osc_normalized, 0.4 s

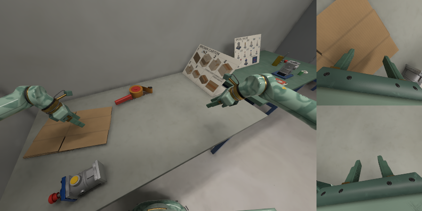R 550 -315 167, 40 39 -83, 69 -73 -1, 45. L 515 403 103, 8 -33 -94, -70 -69 18, 78. Base. Head -3 46. Camera 156 -4 570, 70 -4 -72, -5 -100 0

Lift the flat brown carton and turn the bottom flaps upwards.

[-0.198, 0.637, -0.213, -0.121, -0.262, 0.572, 0.18, 0.166, 0.379, -0.155, -0.093, -0.396, -0.182, -0.51, 0.000, 0.000, 0.000, 0.000, 0.000]
